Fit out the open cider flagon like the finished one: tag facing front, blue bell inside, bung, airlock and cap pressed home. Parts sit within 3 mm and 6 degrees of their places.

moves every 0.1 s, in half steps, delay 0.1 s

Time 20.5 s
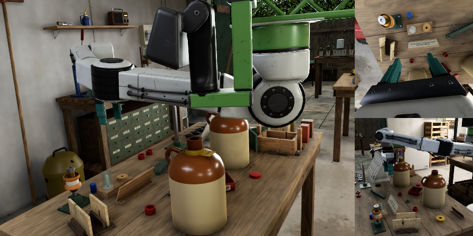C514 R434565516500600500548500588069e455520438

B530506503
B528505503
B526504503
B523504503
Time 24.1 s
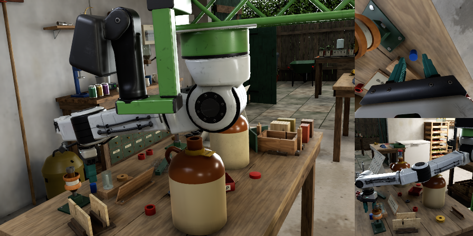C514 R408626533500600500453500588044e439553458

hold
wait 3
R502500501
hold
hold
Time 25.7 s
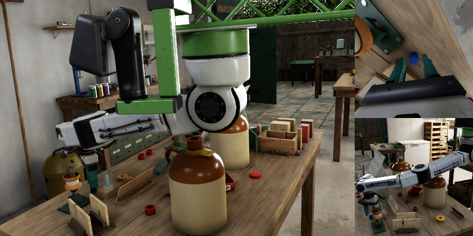C514 R408631532500600500453500588044e440556458

hold
hold
hold
hold
hold
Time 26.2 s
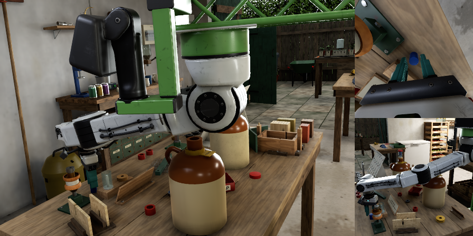C514 R408632532500600500453500588025e440556458

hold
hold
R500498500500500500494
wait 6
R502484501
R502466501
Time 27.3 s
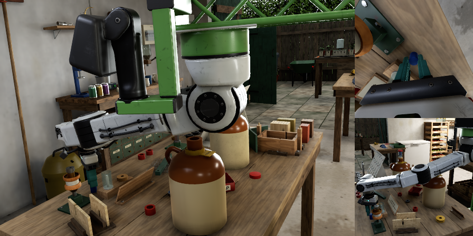C514 R408631532500600500453500588024e440555458

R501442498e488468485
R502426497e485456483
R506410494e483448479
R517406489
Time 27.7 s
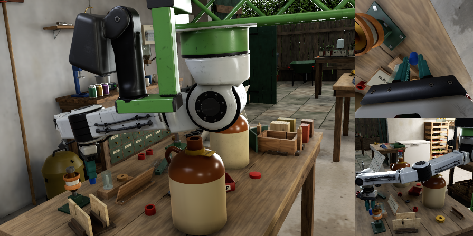C514 R409615532500600500453500588025e436547455

R534410481
R553428475
R564460472
R567494475e488496463
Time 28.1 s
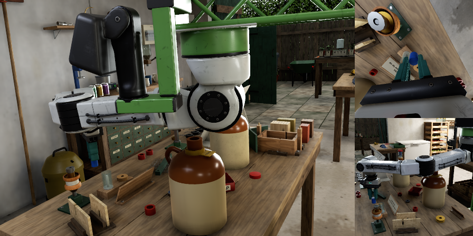C514 R417601528499600500453500588024e432540446

R546520485
R518528495
R503524499
R502512501
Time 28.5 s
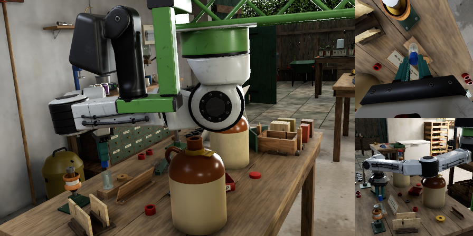C514 R425604525500600499453501588024e432542443

R500504500
R500502500
hold
hold
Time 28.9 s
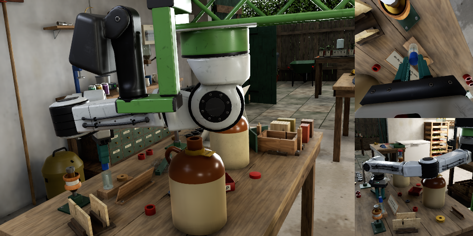C514 R425605525500600500453500588024e432543443

R501512498
R502526497
R502536497
R501538498
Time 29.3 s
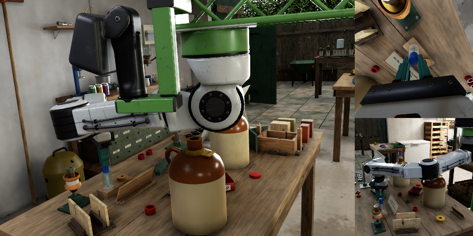C514 R425610525500600500453500588024e432546443

R502530501
R502518501502500501500
R500508500
hold
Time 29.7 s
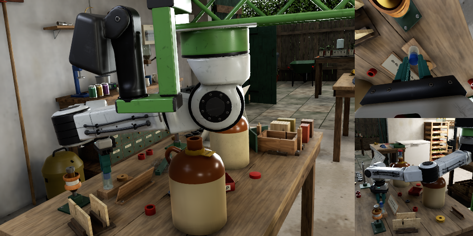C514 R425615525500600500453500588024e432548443

hold
hold
R500498500500500500510
R500498500500500500509
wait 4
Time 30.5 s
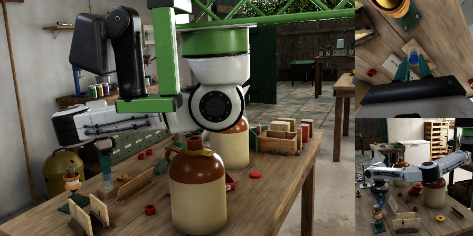C514 R425615525500600500453500588033e432548443

R502494501
R503482502e498484503
R510470514500500500530
R521466533
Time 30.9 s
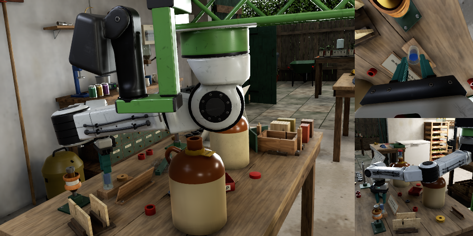C514 R426613525500600500453500588033e432546444

R532484550
R537514560500498500500
R535540559
R529554548
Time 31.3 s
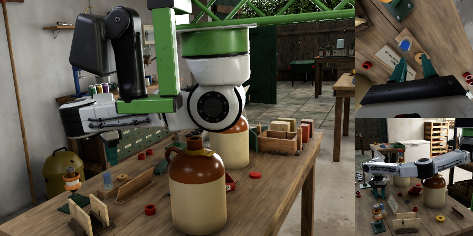C514 R432612536500600500452500588049e437547456

R516552530e520520535
R507540514
R502524504
R500516500
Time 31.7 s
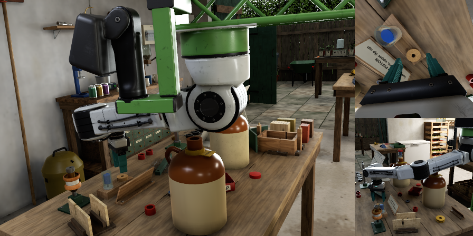C514 R436622542500600500452500588063e440551460

hold
R501502498
hold
hold
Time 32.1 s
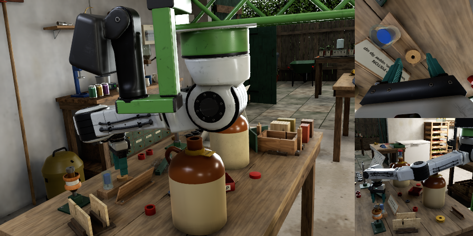C514 R436624542500600500452500588063e440552460

hold
R500512500
R501526498
R502534497
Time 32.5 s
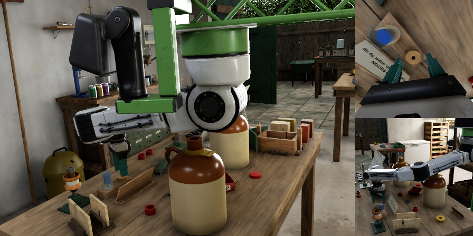C514 R436627542500600500452500588063e441554460

R501528498
R501518498
hold
hold
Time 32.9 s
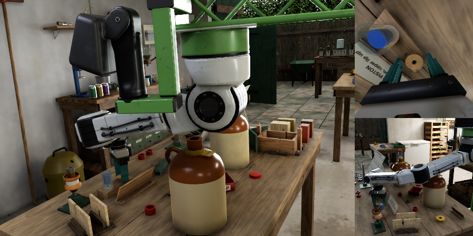C514 R436631541500600500452500588063e441556460

R500498500500500500468
hold
hold
hold
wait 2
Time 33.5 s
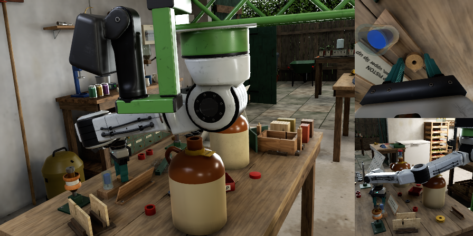C514 R436631541500600500452500588043e441556460

hold
hold
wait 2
R500484500
R504466498
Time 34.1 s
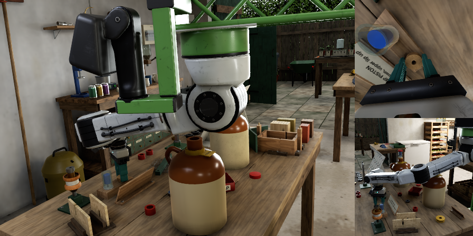C514 R436630541500600500452500588043e441556460

R518448483
R536438467e475468465
R549430455e473460458
R557430449e475464457
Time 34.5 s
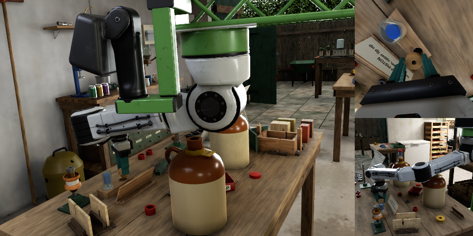C514 R442617535499600501452499588043e436549453

R561432447e479466460
R563430448
R564430451
R564428451
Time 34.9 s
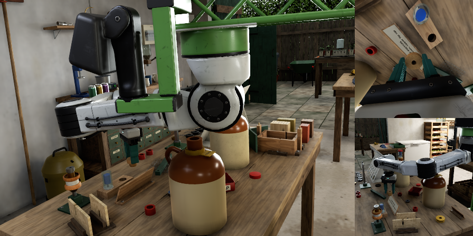C514 R456602524499600501452499588043e432542445

R564430451e492460480
R565430449
R564432446
R565434445
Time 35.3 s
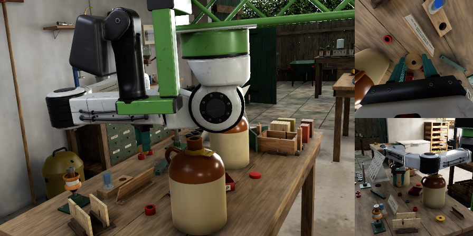C514 R468589515499600501452499588043e430534440

R566442440
R565446435e498464484
R564448432
R564450432
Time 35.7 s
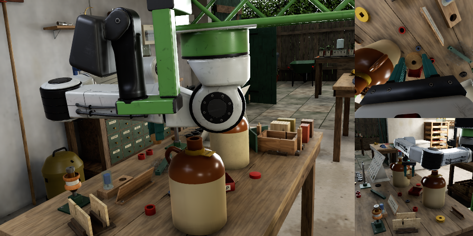C514 R481576501499600501452499588043e430526437

R565452430
R564452428
R564454428e508460503
R563456429e510456507
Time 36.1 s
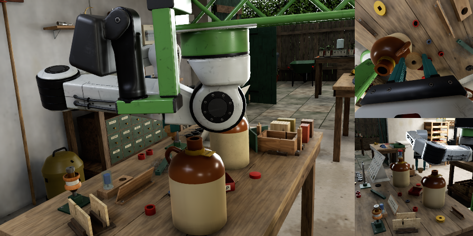C514 R495566486499600501452499588043e431519436

R562462431e511458509
R558470438e511460512
R540490457
R522508478
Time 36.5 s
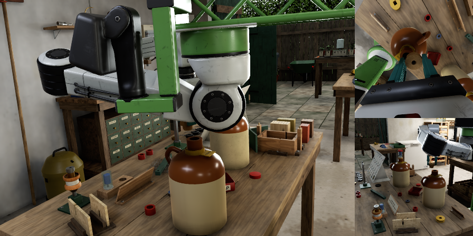C514 R507559471499600501452499588043e433511438

R508514491
R504510498
hold
hold
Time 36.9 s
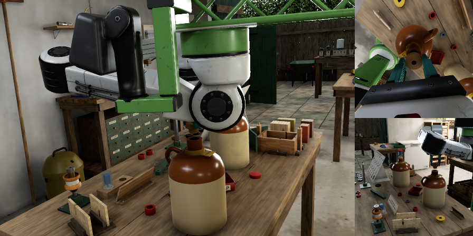C514 R508562470500600500452500588043e433512439

hold
R502514501
R502528501
R501530498
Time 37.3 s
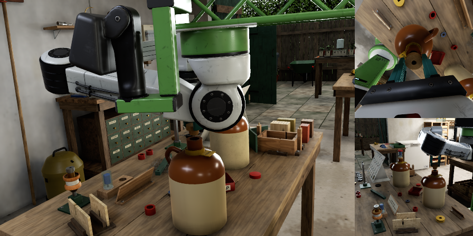C514 R509565470500600500452500588043e432514439

R501528498
R500526500
R500526500
R500526500
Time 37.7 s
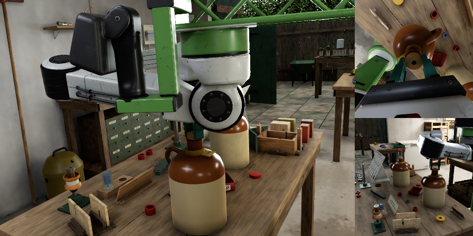C514 R508570470500600500452500588043e432517440

R500530500
R500530500
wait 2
R500516500
R500508500
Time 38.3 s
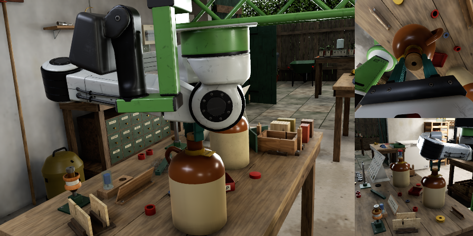C514 R509571470500600500452500588043e432518440

R500502500
R500498500
R500496500
hold
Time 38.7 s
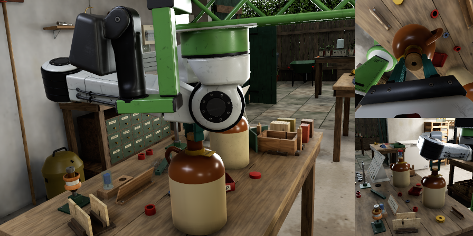C514 R509571470500600500452500588043e432518440

hold
hold
R500500500500500500512
hold
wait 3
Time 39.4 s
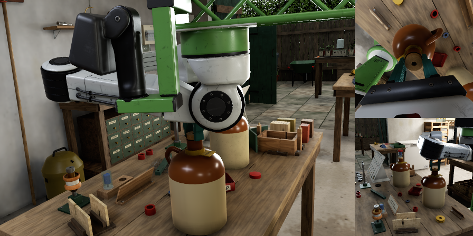C514 R508571470500600500452500588054e432518440

hold
R502492501
R502480501e502482497
R500476500
